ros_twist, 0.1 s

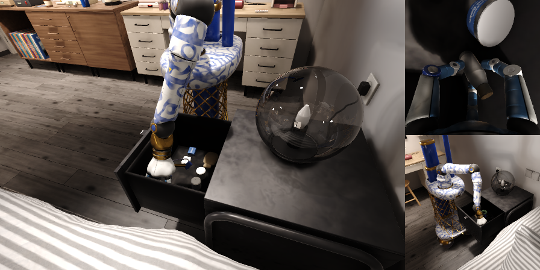R 581 78 55, 42 0 -91, 91 -1 42, 37, tips 0 -25 146, 23 13 146, -23 13 147. Camera 889 367 668, -70 -27 -66, -32 95 -5

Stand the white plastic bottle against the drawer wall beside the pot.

twist: {linear: {x: -0.003, y: 0.000, z: 0.007}, angular: {x: 0.00, y: 0.00, z: 0.00}}
gripper: {position: 0.040}
thumb: {thumb_x: 0.000, thumb_y: 0.000, thumb_z: 0.000}
index: {index_x: 0.000, index_y: 0.000, index_z: 0.000}
middle: {middle_x: 0.000, middle_y: 0.000, middle_z: 0.000}
